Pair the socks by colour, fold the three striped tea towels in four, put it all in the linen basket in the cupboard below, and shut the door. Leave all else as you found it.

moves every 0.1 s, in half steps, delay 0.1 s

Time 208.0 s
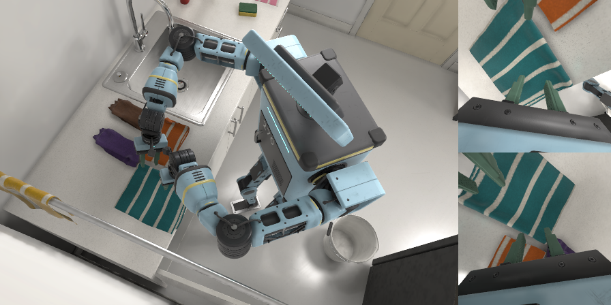C564 R441799376486593467407477473040e470731466 L461800353478598497594522528040e516727294

R515500487503530487500 L471500475504532489500
R515500487501532489500 L471500475504532489500
R515500487501532489500 L471500475505532491500
R517500486503530487500 L471500475505532491500
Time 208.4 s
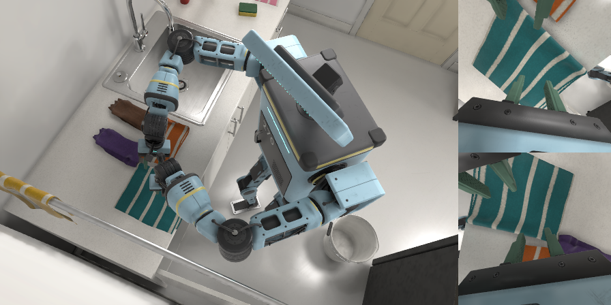C564 R445799373487595472401485496040e469732462 L455800348486599505599513505040e517730292

R517502486503530487503 L471500475505532491500
R517502486504530489500 L471500477504532489500e494506521
R515500487504532489500 L471498477502532490500
R516500484503532487500 L471498477504532492500
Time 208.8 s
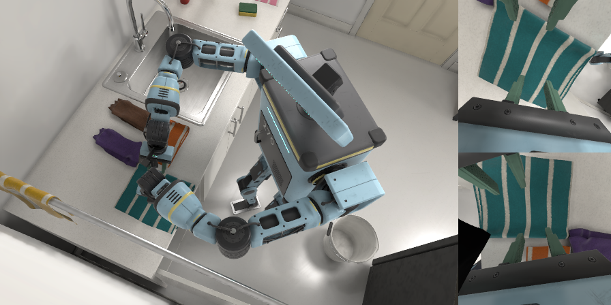C564 R449799370489597477402493519043e468732457 L448799342496599510598506481040e515732296

R516504484501530489500e497496477 L475504479505532491500
R514514483501524492500 L475514479504526492500
R512526483501516494500 L475524482501518494500
R509540485502508496500 L480536485
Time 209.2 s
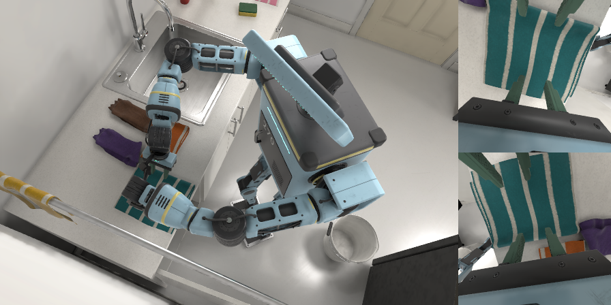C564 R452802366491598480407499537043e467733452 L443802338505599513593500463040e513736306

R505542488 L484538490
R502526493 L492526494
R500510497
hold
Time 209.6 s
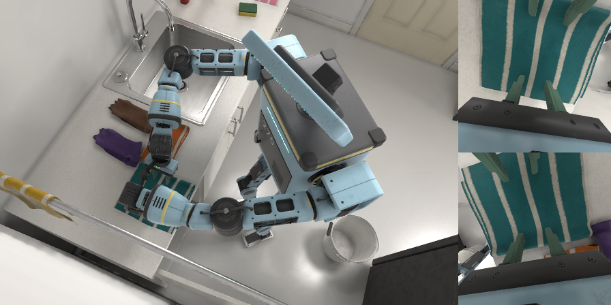C564 R452808364492598481408499538043e467736449 L441808336505599513593500462040e512740311

L500500500
L499502498
R501504502 L497506497
R501510504 L496512495
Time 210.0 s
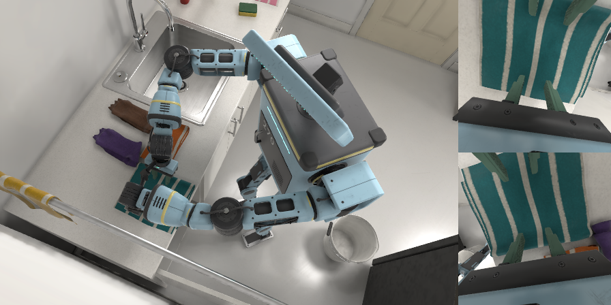C564 R452809364492598481407499538043e467736449 L441808336505599512593500462040e512740311

R502518506 L496518493502502499500
R502524506 L495522491
R501526504 L496526495
R500526503 L499526498
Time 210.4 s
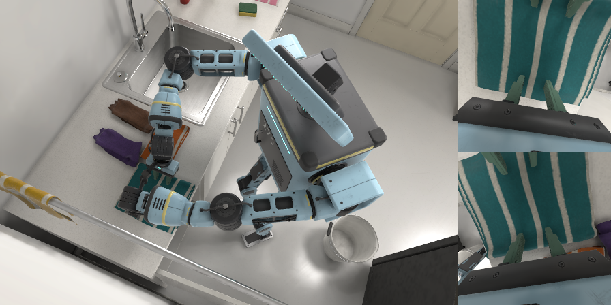C564 R453813366492598481407500538043e468739450 L440813335506599513592500462040e512743317

R500520500 L499520498
R500514500 L499514498
R499508498499500498497
R499508498499500498496
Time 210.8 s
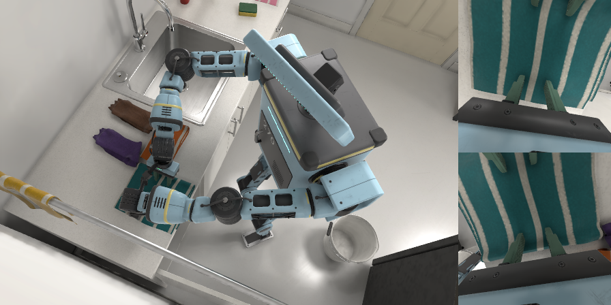C564 R453816366492598480407500538042e468740449 L440815334505599513592500462040e512744321

R500508500500500500490
R500508500502500499503
R498508501502500499500
hold
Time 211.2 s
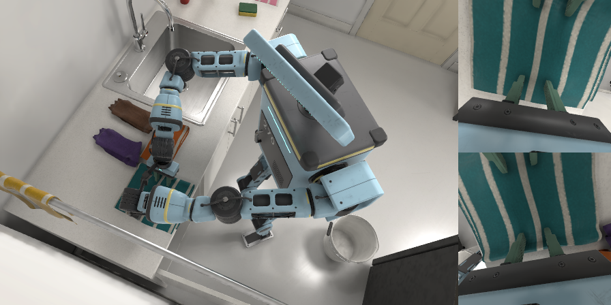C564 R453816365492598480407500538041e468740449 L440815334505599513592500462040e512744321

hold
R498508501500500500492 L500512500500500500493
hold
L500512500502500499490
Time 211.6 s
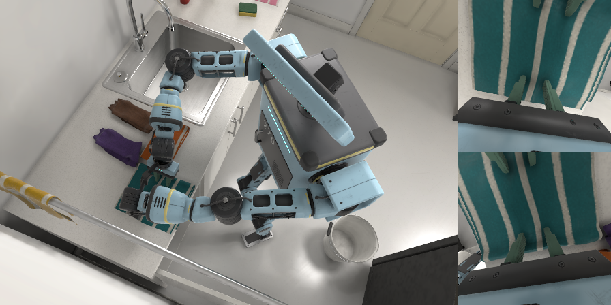C564 R453816365492598480407500538034e468740449 L440815334505599512592500461034e512744320

hold
R498506501502500499492
hold
hold
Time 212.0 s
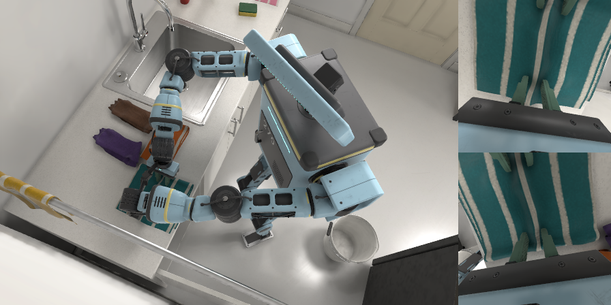C564 R453816365492598480407500538027e468740449 L440815334506599513592500462027e512744322

hold
R498506501500500500493 L500510500500500500493
hold
hold
hold
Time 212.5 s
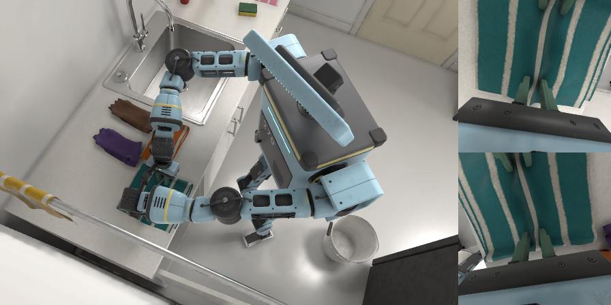C564 R453816365492598480407500537021e468740449 L440815334505599513592500461021e512744321

R498506501502500499490 L500510500500500500491
hold
hold
hold
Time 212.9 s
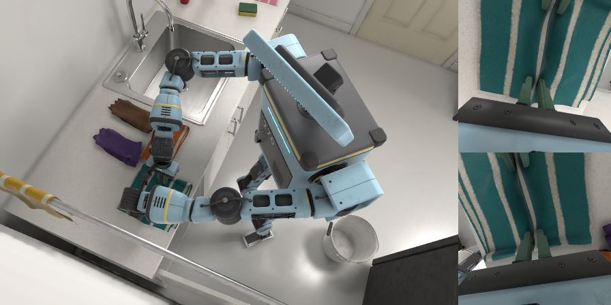C564 R453816365492598480407500537012e468740449 L440815335505599512592500461013e512744320

R498506501500500500497 L502510499502500499495
R498506501500500500497
R500506500500502500497
L502510499500500500500
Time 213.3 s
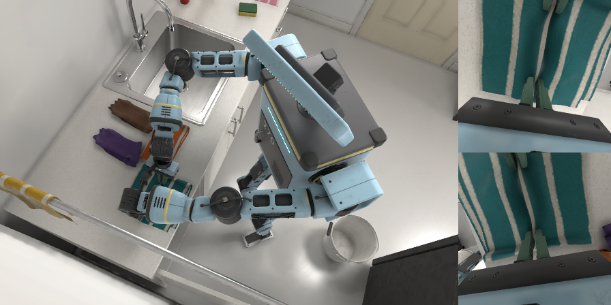C564 R453816366492598480407500538002e468740449 L440815335505599513592500461007e512744321

hold
hold
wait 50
R500496500 L500500500
R500486500 L503490500
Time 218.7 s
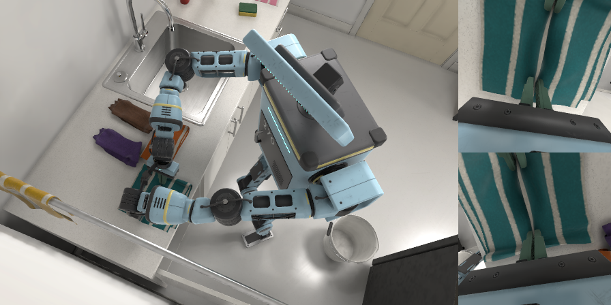C564 R453816366492598480408500538002e468740449 L440815335505599513592500461006e512744319

R500470500 L503474500500500500495
R501462502e498472504 L503464500
R503462500 L504462502
R503464500 L504464502
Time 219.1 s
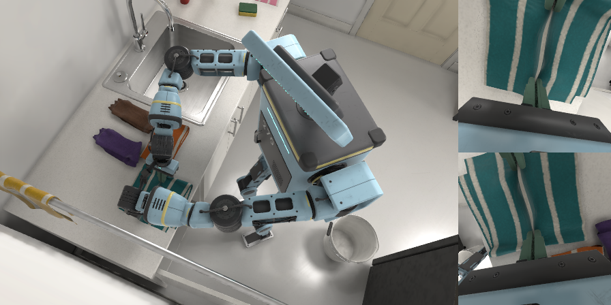C564 R453809366491598480408500538002e467735450 L440808335505599513592500461002e512740312

R500464500 L501464502
R500462500 L503466503e499474486
R503472500 L503474503e500478490
R503482500 L503482500
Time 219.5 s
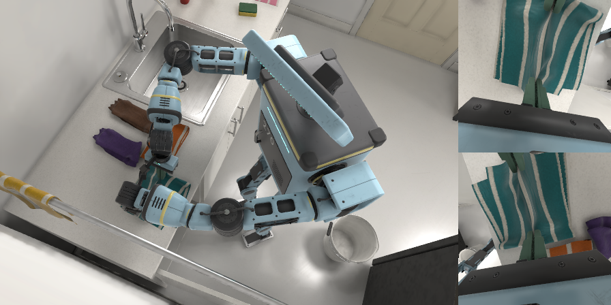C564 R453800365492598480408500538002e467732451 L441800335505599513592500461002e512735309

R500492500 L500492500
L500498500
hold
hold
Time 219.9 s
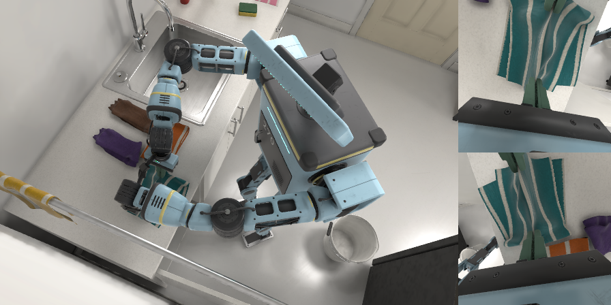C564 R453799366492598480408500538002e467731451 L441798335505599513592500461002e512734308

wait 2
L500504500
L500506500
L500506500
hold
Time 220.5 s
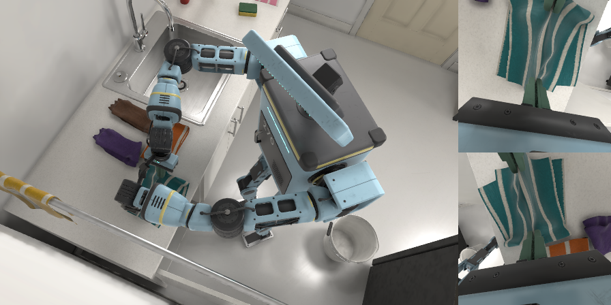C564 R453799366492598480408500538002e467731451 L441799335505599513592500461002e512735309

hold
R500508500 L500508500
R500516500 L503514500
R500522500 L504522499
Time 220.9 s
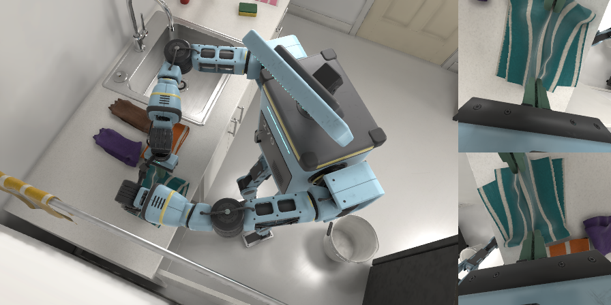C564 R453800366492598480408500538002e467732451 L441801335505599513592500461002e512736309

R500526500 L503526497
R500530500 L503528497
R500530500 L504528499
R502530499 L504528499
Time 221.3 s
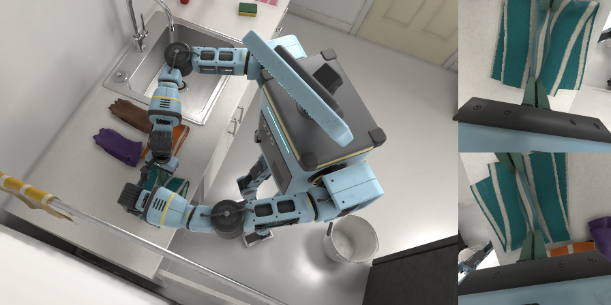C564 R453806365492598480408500538002e467735451 L442806335505599513592500461002e512739308

R502530499 L503530497
R500528500 L503530497
R500528500 L503526500
R500522500 L502520499
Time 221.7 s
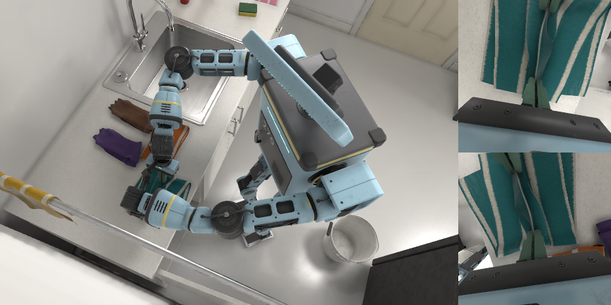C564 R453812365492598480408500538002e468739450 L442812334505599513592500461002e513742309

R500516500e501500494 L502516499
Re500496497 L502508499
hold
hold
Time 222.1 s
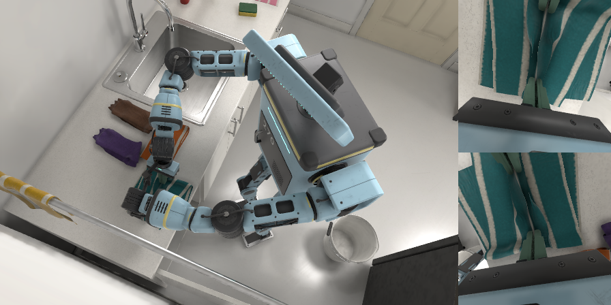C564 R453814365492598480408500538002e468739449 L443814334505599513592500461002e513743310

hold
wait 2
R500500500500500500511 L500502500500500500514
hold
R500502500 L502502499
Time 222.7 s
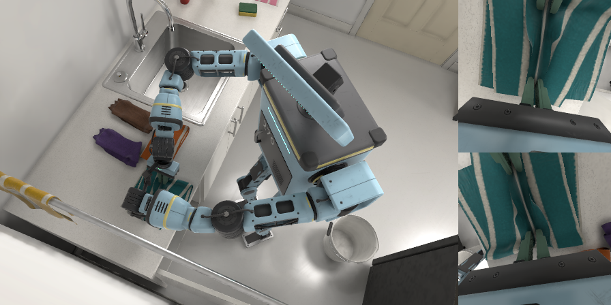C564 R453815365492598480408500538013e468739449 L442814334505599513592500461016e513743310

hold
R500500500500500500514 L502502499500500500516
R500500500
hold
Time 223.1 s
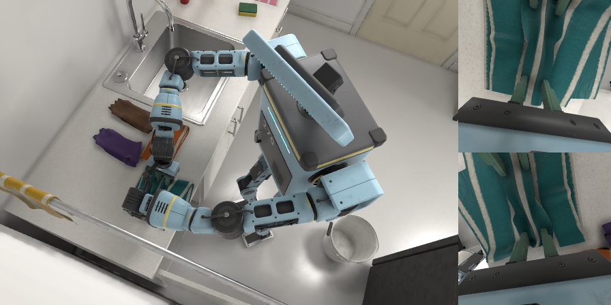C564 R453815365492598480408500538027e468739449 L443814334505599513592500461031e513743309

hold
R502500499500500500514 L500502500500500500516
hold
R502502499 L502504499
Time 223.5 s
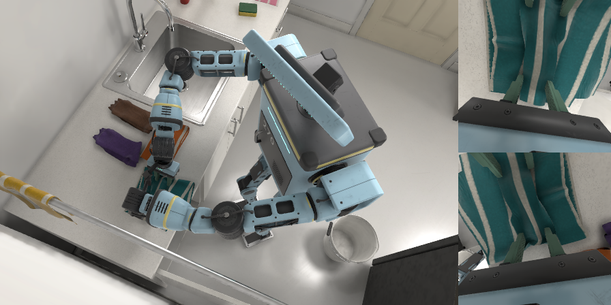C564 R453815365492598480408500538041e468739449 L443814334505599513592500461047e513743309

hold
hold
hold
hold
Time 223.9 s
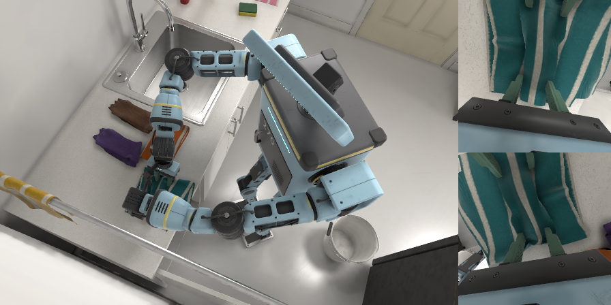C564 R454815365492598480408500538041e468739449 L443814334505599513592500461047e513743309

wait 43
R500500500500500500514 L500502500500500500516
hold
L502504499
hold
hold
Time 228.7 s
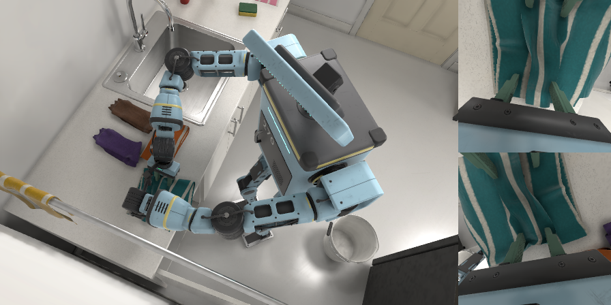C564 R454815365492598480408500538046e468739449 L443814334505599513592500461062e513743309

hold
hold
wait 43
R500502497500500500513 L500504500500500500516
hold
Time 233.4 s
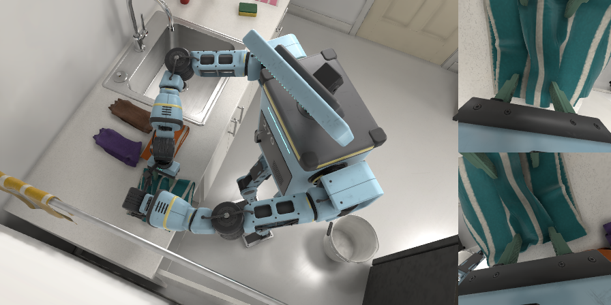C564 R454815365492598480408500538056e468739449 L443814334505599513592500461063e513743309

hold
hold
R501500502500500500514 L502504499500500500516
hold
